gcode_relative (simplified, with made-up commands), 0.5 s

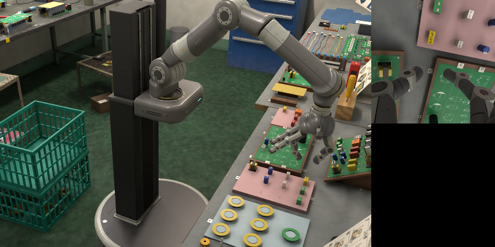R 672 -120 90, -5 -1 -100, -98 -18 5, 37, tips 0 -31 176, 30 124 157, 0 29 178, -30 125 157. Base. Camera 777 -1396 881, -36 79 -49, 90 43 3

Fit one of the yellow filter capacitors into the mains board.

G91 G1 X13.3 Y-52.9 Z-24.0 A0.3 B0.1 C-8.6 S36.6
